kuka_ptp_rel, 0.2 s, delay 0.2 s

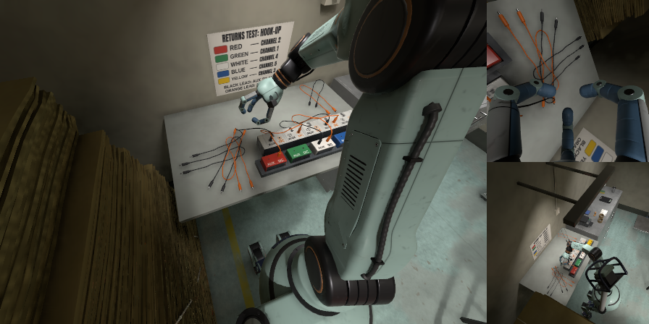R joints 16 18 97 45 72 -70, 479 27 1086, 7 64 -76, 81 40 42, 40, tips 0 -28 133, 24 14 133, -24 14 132. Torso joints 268. Base. Camera 39 189 1503, 51 -17 -85, -31 -95 0

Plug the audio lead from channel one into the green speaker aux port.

PTP_REL {A1 -4.33, A2 0.54, A3 -2.56, A4 -3.84, A5 -0.64, A6 -1.49}
